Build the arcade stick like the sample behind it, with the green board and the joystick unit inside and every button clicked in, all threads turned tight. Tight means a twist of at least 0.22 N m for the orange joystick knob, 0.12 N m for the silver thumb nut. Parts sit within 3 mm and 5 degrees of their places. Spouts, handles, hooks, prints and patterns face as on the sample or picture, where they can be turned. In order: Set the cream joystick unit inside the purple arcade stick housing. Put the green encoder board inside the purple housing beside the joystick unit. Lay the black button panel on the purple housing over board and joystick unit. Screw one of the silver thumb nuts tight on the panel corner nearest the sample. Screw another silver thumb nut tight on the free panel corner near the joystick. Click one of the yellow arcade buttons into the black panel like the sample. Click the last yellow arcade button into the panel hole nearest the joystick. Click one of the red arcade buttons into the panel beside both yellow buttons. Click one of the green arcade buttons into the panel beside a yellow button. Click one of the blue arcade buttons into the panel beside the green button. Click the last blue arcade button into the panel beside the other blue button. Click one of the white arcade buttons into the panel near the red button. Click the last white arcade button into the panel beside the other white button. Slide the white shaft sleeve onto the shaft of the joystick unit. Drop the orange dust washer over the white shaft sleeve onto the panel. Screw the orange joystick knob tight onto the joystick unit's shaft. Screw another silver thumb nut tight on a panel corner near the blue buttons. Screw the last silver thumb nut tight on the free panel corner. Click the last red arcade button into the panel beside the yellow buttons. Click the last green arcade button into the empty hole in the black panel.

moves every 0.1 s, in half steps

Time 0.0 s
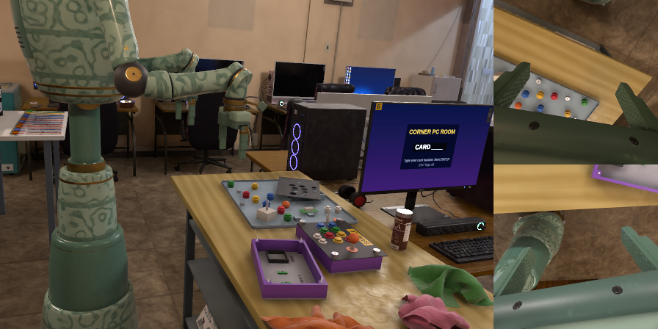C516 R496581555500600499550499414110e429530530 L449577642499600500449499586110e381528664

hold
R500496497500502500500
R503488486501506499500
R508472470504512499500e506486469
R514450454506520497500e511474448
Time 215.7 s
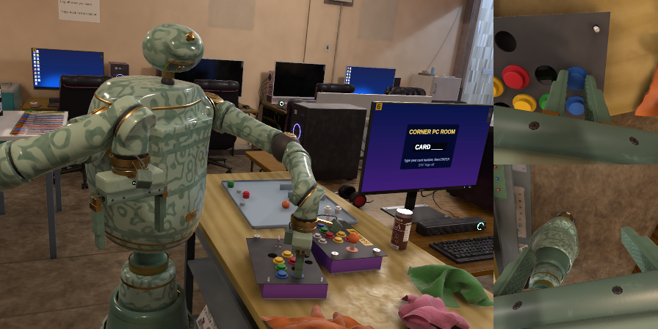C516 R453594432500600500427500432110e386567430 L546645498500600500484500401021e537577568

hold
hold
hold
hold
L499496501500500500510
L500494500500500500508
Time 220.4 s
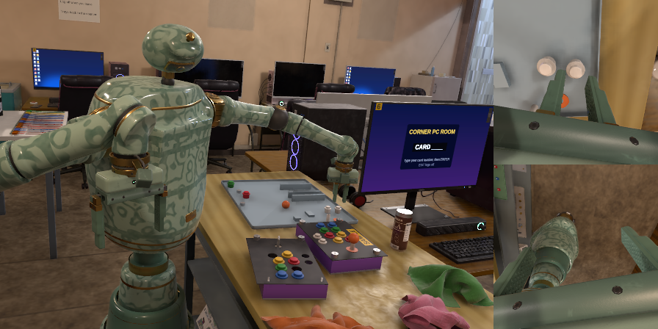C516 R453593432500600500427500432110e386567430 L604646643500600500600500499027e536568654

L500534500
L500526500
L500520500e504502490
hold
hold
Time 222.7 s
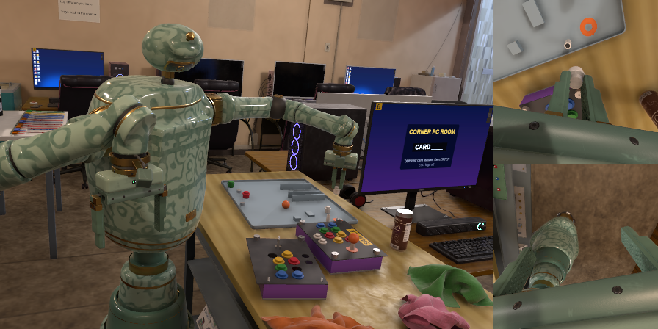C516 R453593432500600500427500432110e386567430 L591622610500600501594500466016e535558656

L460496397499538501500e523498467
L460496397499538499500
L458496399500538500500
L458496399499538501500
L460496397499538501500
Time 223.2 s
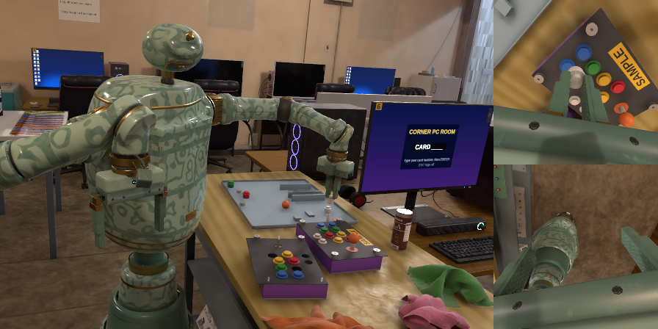C516 R453593432500600500427500432110e386567430 L581621582500600500575500434016e542558644

L460494400500540500500
L460494400500540500500
L460496400499538501500
L458496399499536501500
L458494399499536499500e516494418
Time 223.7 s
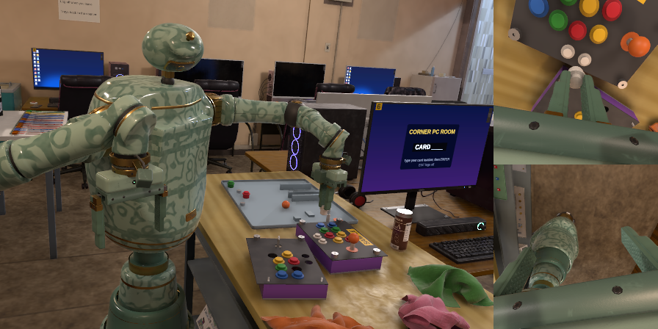C516 R453593432500600500427500432110e386567430 L570620553500600501546501411016e549558624

L460494400499536499500
L461496399500534500500
L461500399500530500500
L460508400497528500500
L461520407497524500500
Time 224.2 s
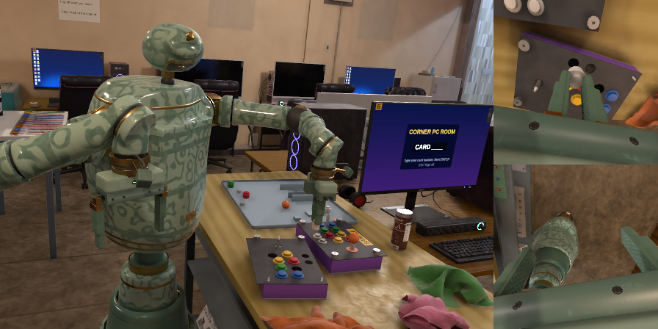C516 R453593432500600500427500432110e386567430 L559621525500600500517501401016e550559598

L473548434499514499500
L487570463
L495566486
L500548500
L501524504
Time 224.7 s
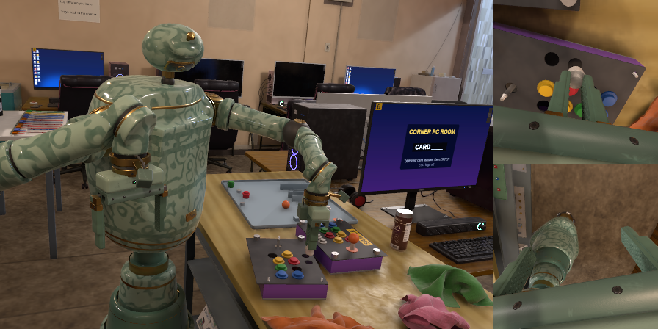C516 R453593432500600500427500432110e386567430 L556635517500600500513500401016e547569588

hold
hold
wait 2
L500514500
L500528500
L499528501
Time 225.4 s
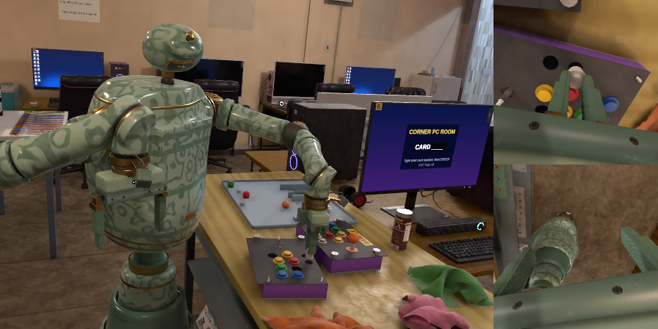C516 R453593432500600500427500432110e386567430 L556639517500600500513500401016e547572588

L499522501
L500522500
L500522500
L500522500
L499522501
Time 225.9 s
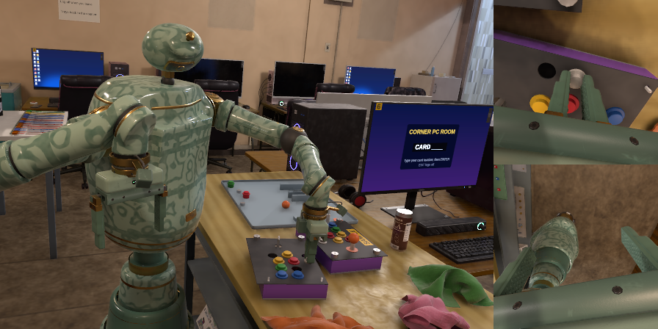C516 R453593432500600500427500432110e386567430 L556645517500600500513500401015e546576587

L499522501
L499528501
L499530501
hold
hold
L499514501
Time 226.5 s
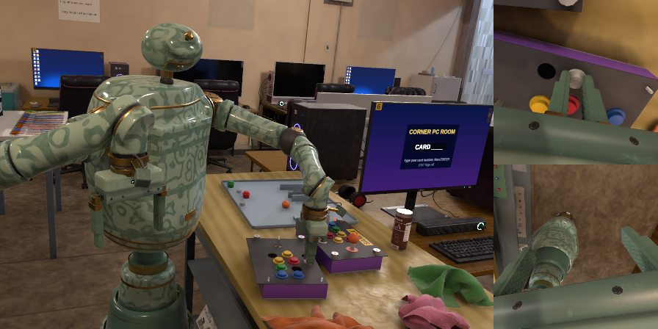C516 R453593432500600500427500432110e386567430 L556645517501600500513500401015e546576587

L499498501
L499496501
hold
L499494501500500500500
hold
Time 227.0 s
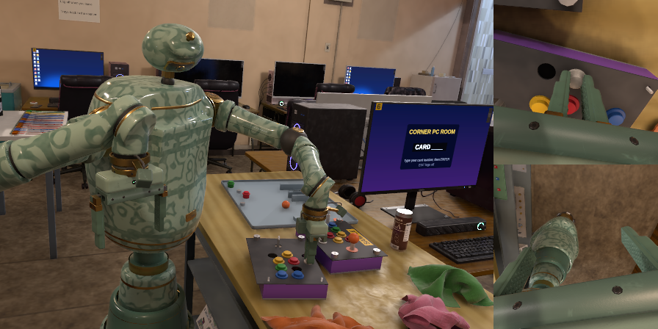C516 R453593432500600500427500432110e386567430 L556645517500600500513500401016e546576588

hold
hold
L499498501500500500510
L500494500500500500508
L500476500500498500500
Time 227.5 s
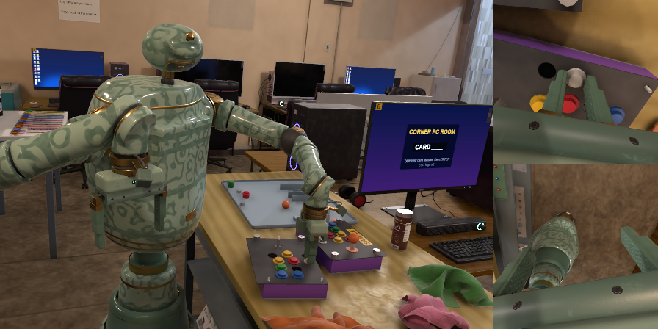C516 R453593432500600500427500432110e386567430 L556644517500600500514500401024e546576588

L500452500500494500500
L501426507500488500500e513448510
L504412516500482500503e514436520
L514430550501478501500
L525458584501476501500
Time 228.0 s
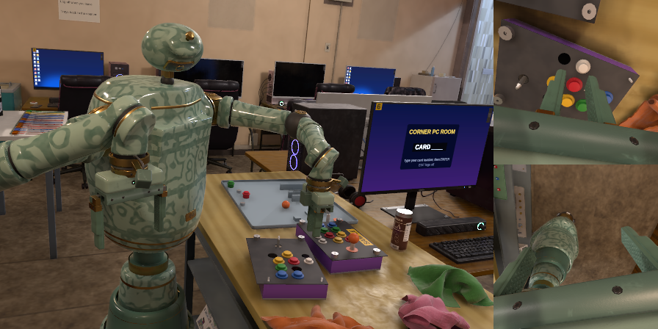C516 R453594432500600500427500432110e386567430 L558626525501600500528500404027e549563594

L532482603501474501500
L533494607501472501500
L533502607500472500500
L530504607500472500500
L532506608501472501500
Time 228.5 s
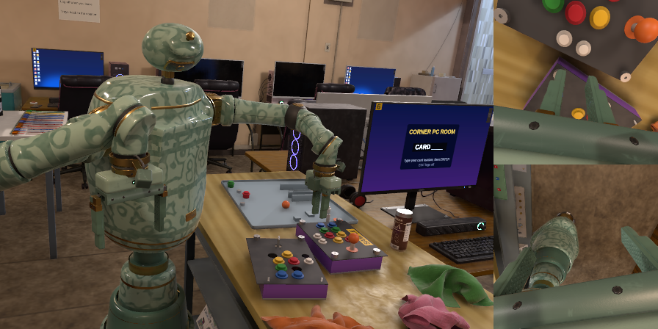C516 R453593432500600500427500432110e386567430 L567624554501600499552499415027e550560621

L533506607501472501500
L532504605501470501500
L530504604501470501500
L532504603501472501500
L533504604501472499500
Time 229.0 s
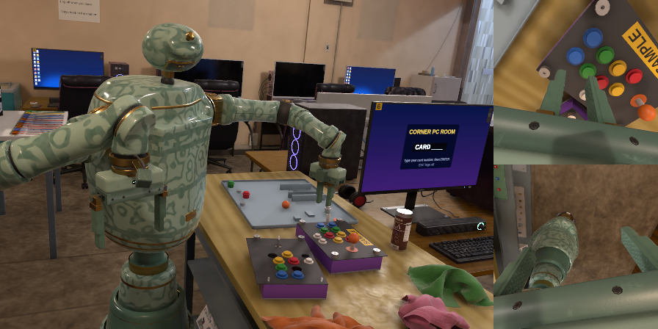C516 R453593432500600500427500432110e386567430 L576626583500600500574500433027e542561644

L533504604501472499500
L530502604500472500500
L530502604500472500500
L533504604501472501500
L533506604503474500500
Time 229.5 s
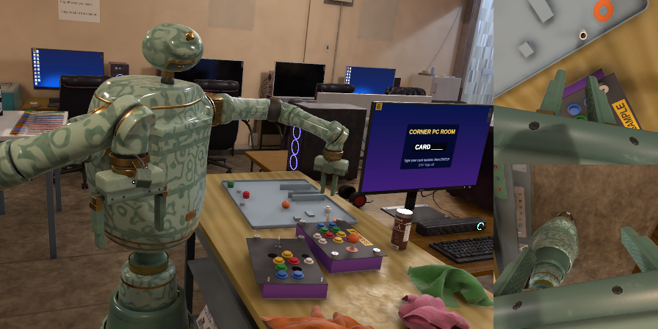C516 R453593432500600500427500432110e386567430 L584627610500600500588500453027e532561659

L532508603501476499500
L532514603500476500500e478496524
L530522598500478500500
L526540585501482499500
L520556567501486499500
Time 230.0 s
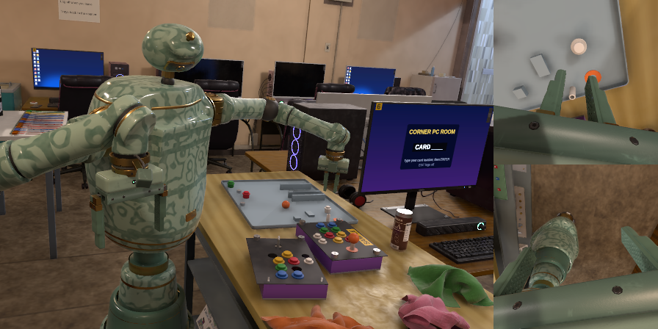C516 R453593432500600500427500432110e386567430 L592635639499600500597501474027e527562664

L512554538501492499500
L504542513
L500522500
hold
L499500499
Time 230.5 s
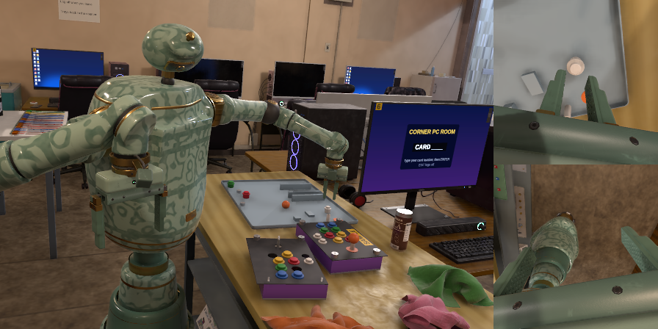C516 R453593432500600500427500432110e386567430 L593642642500600501597500476027e528564663

hold
L500502500
L500512500
L499524499
L500532500
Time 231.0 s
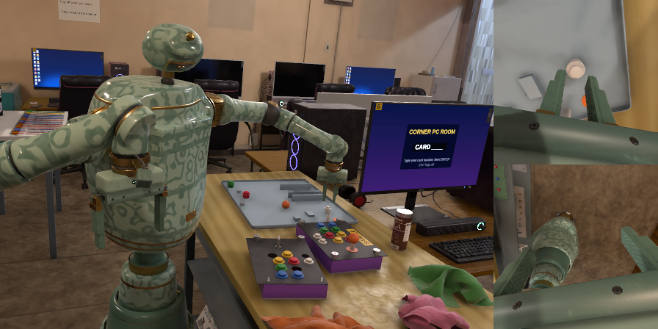C516 R453593432500600500427500432110e386567430 L593646642500600501597500476027e529565663

L500534500
L499528499
L499520501
L499510501
hold
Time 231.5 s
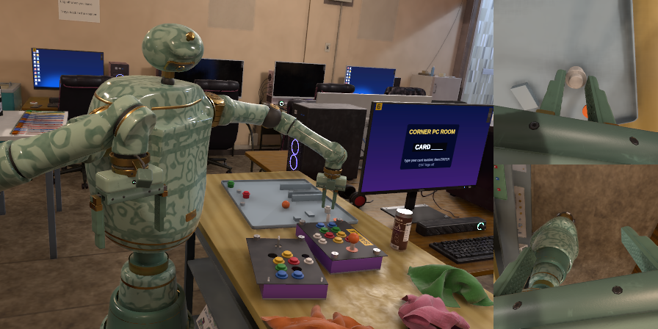C516 R453593432500600500427500432110e386567430 L593652642500600501597500476027e530568661

hold
L500498500500500500474
hold
hold
hold
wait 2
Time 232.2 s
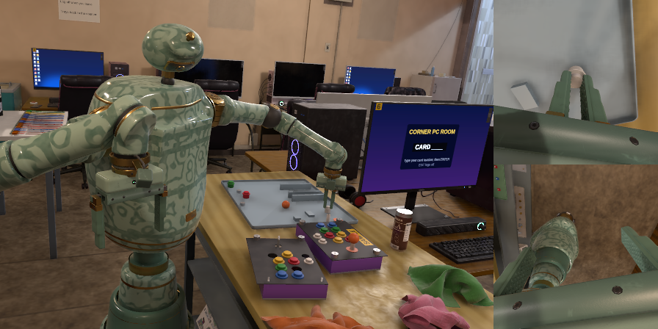C516 R453593432500600500427500432110e386567430 L593652642500600501597500476014e530568661

L499476501
L499448499
L497422494
L495406486
L487408463500508500500
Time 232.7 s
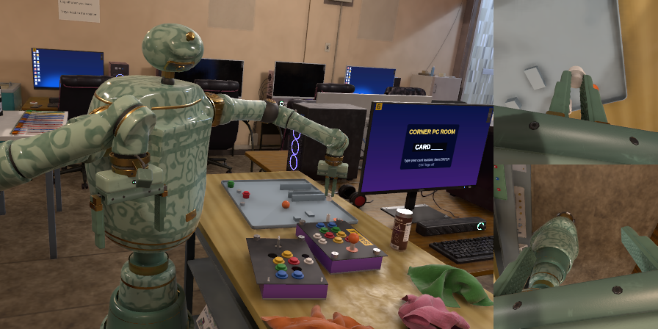C516 R453593432500600500427500432110e386567430 L593636640501600501597500476013e527563665

L479422437501518501500e497474503
L471444417500526503500e507480493
L467464405500532503500e516488485
L464480399499534501500
L465490397499536501500
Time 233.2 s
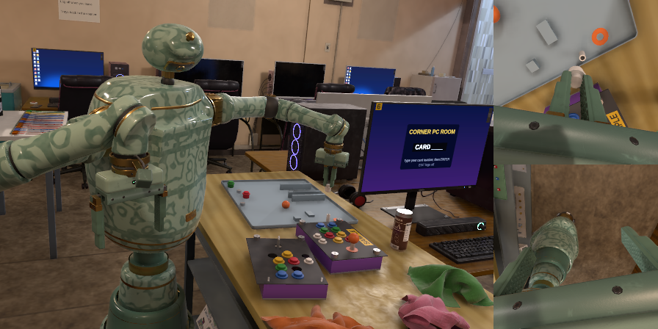C516 R453593432500600500427500432110e386567430 L585622618500600501588500453013e529559663

L464494396500538500500
L463494397500540500500
L463494397499540501500
L464496399499540501500
L465496397500540500500
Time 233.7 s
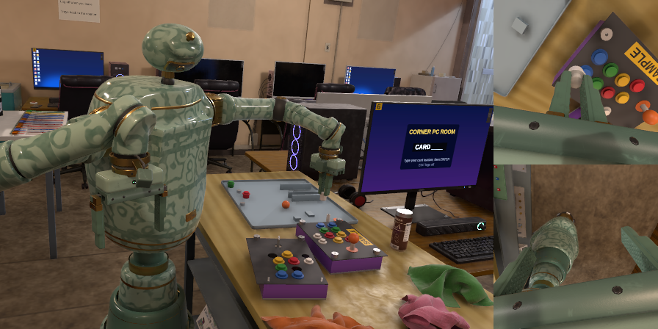C516 R453593432500600500427500432110e386567430 L576621589500600501564500423013e539559650

L464494396500542500500e537494431
L463494397499540501500e533492430
L464494399499538501500
L464496399500538500500
L464496399499538499500
